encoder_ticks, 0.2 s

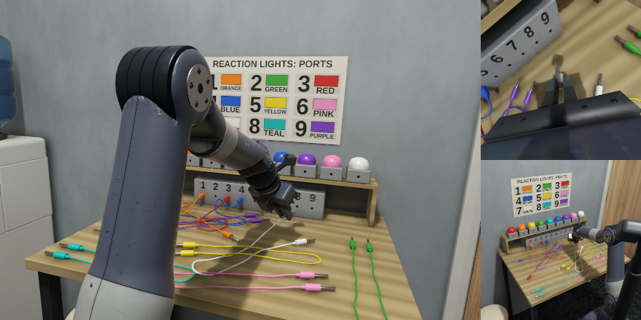R joints 7 25 85 -24 33 35, 621 -115 873, 59 -29 -75, -43 -90 0, 13. Torso joints 285. Base. Camera -175 -219 1175, 94 28 -20, 29 -96 3
2124,2330,3015,1778,2420,2442,13,285,0,0,2048

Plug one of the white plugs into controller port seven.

2153,2361,2969,2028,2390,2077,0,285,0,0,2048
